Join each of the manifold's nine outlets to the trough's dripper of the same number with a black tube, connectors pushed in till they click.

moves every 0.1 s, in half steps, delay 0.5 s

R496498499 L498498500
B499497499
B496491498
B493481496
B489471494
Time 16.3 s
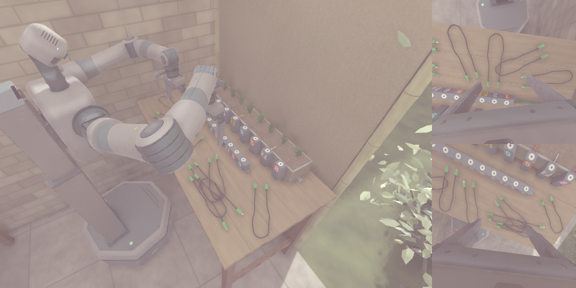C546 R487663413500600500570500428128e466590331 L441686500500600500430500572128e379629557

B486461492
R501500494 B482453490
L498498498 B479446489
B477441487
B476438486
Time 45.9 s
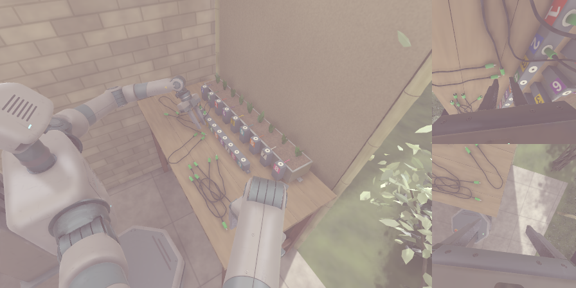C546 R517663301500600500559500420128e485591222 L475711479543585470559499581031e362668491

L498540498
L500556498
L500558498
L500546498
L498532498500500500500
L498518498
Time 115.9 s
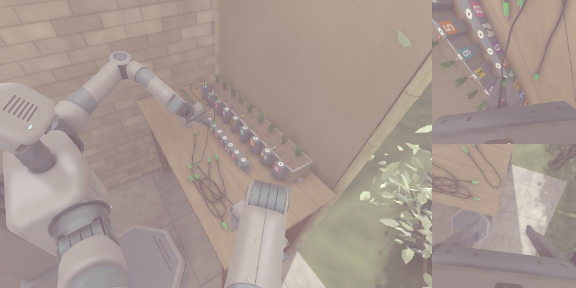C546 R518663299500600500558500419128e484590220 L486695472549576543425562477012e384625490

L580494529426432427500
L578500529426436429500
L570504527427440433500
L563508524435448443500
L553508520445460455500
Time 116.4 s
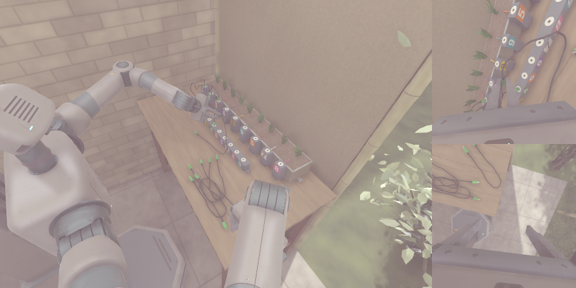C546 R518663299500600500558500419128e484591221 L501689478562566542484563424012e385639490

L544508516463472469500e517546483
L534506513477484481500
L525506509490492490500
L515504505
hold
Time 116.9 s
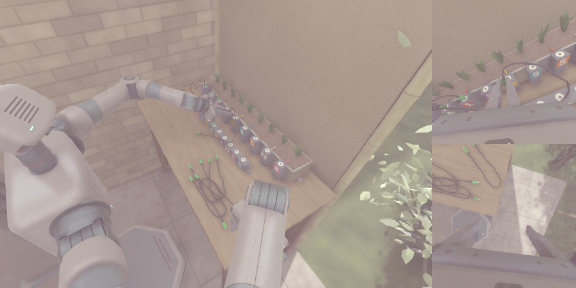C546 R518663299500600500558500419128e484591220 L516690483572556541539517409012e389656488

hold
hold
hold
hold
L498506498
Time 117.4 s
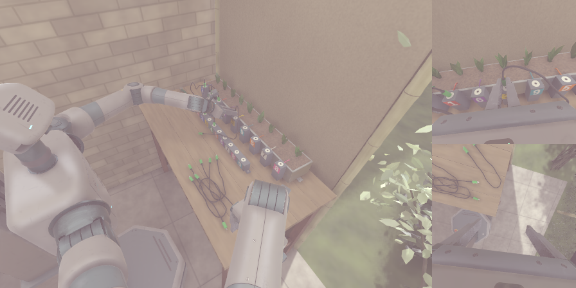C546 R518663299500600500558500419128e484590220 L522691486574553541548500413012e391659486

L499512496
L497518495
L497518495
L496520497498508502500
L496524499497516504500
L496530501497524506500
L494540501496528509500
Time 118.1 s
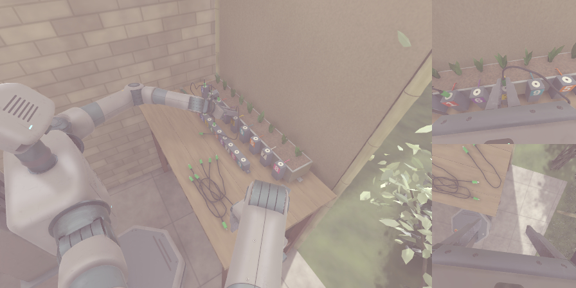C546 R518663299500600500558500419128e484590220 L522692485574553541548500413012e392660485

L493548503496530511500
L494554501496528511500
L492558500495528513500
L492560500495526515500e495480507
L492562500497528518500
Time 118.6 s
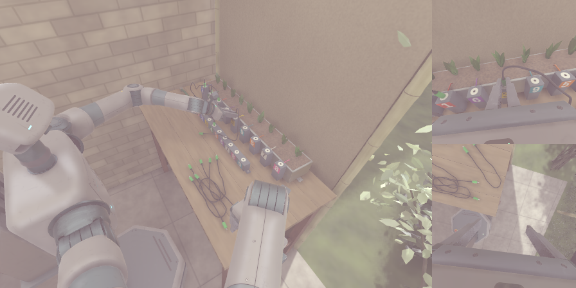C546 R517663299500600500558500419128e484590221 L522695485577553535541500409012e388660487

L494556501497524516500
L492552500497518514500
hold
L494550501
hold
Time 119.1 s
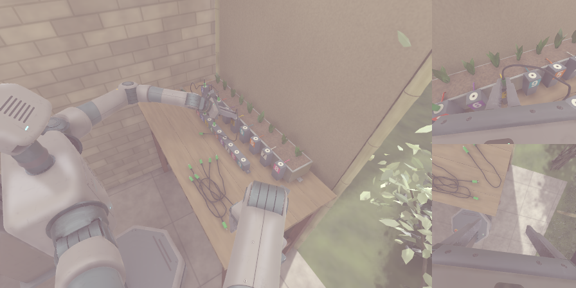C546 R517663298500600500558500419128e485590221 L522697485582554519522500403012e383657489

hold
hold
L494536501498500510500
L494522501499500506500
L495508503499500504500
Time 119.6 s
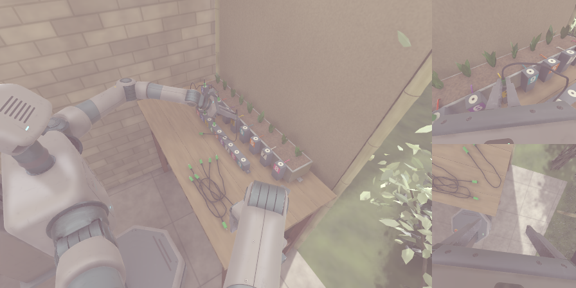C546 R517663298500600500558500419128e485590221 L522697485583554511513500401012e382655490

L495496503500500500519
L495494503
hold
hold
L494492497
L487492495
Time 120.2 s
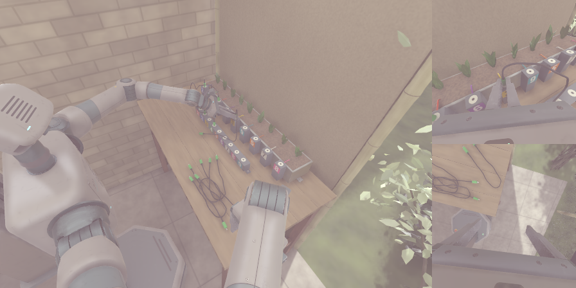C546 R518663299500600500558500419128e484590221 L522697485583554511513500401030e381655490

L472490495
L445482490500500502500e459488515
L417476485499500506500e439476521
L393470482498500524500
L377472481495500546500
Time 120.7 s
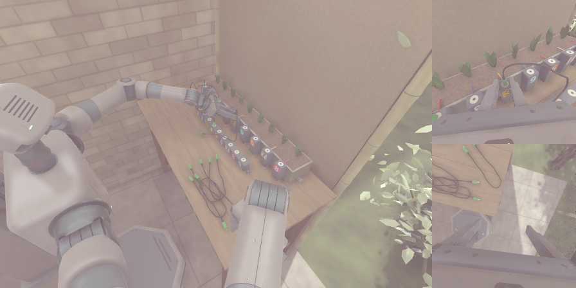C546 R518663299500600500558500419128e484591220 L522696485583554511513500401031e381655490

L369480484494500576500
L360492486492502598500
L358510488489502614500
L361528490488504620500
L377556493487504624500
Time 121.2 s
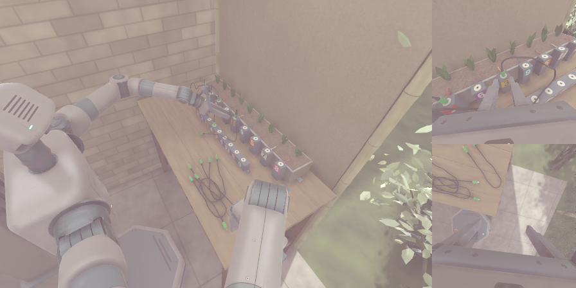C546 R517663299500600500558500419128e484591220 L507692482578561511513500401031e371648494

L401578498487504622500
L431584497488502610500
L458580498490502596500
L474562495493500570500
L485546495495500546500
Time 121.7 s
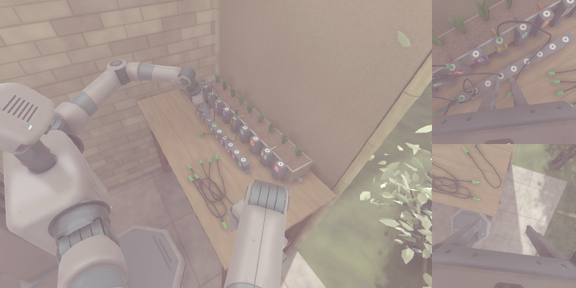C546 R518663299500600500558500419128e484590221 L482696481521598504512502401031e383631491

L491526496
L494514499
hold
hold
hold
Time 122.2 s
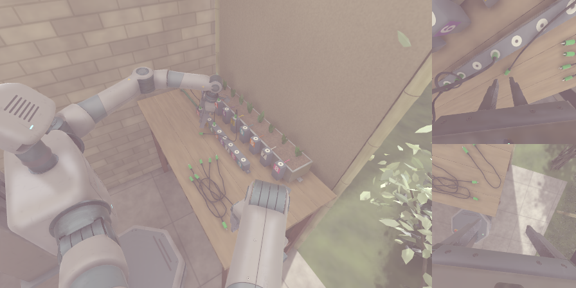C546 R518663299500600500558500419128e484590220 L473710480463593496511500401031e413637476

hold
L498506500499514484500
L498512498498526469500
L498516498494538454500
L499516494493540448500
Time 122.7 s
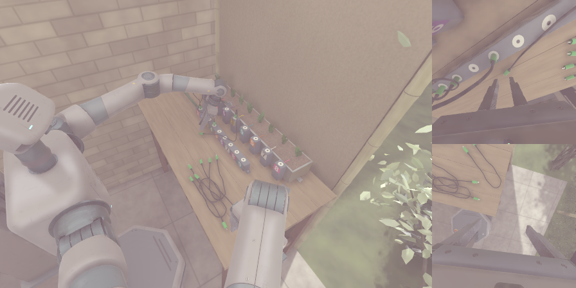C546 R518663299500600500558500419128e484590220 L473712480459591496511500401031e416638473

L499514494494542446500
L500516490493540448500e392510557
L500528488495530462500
L501540486
L502540488
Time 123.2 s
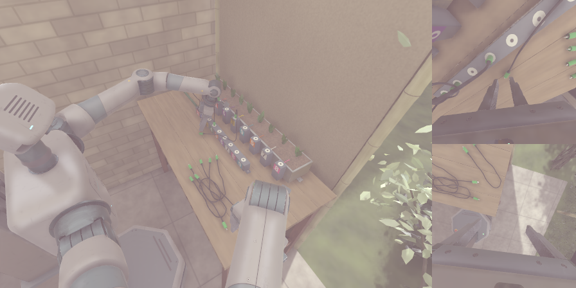C546 R518663299500600500558500419128e484591220 L473715480476597500494498400031e404638482

L504530491499502496488
L503516496
L500506498500500500481
L498502500500500500500
hold
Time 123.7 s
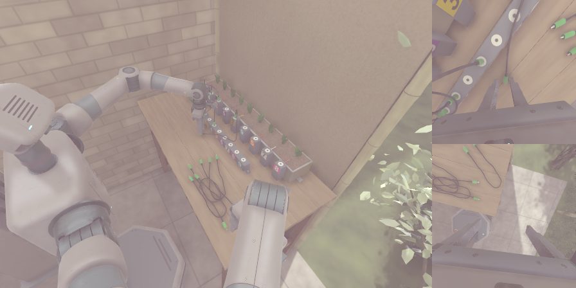C546 R518663299500600500558500419128e484591220 L473721478500600500476500403031e390641489

hold
hold
hold
hold
hold
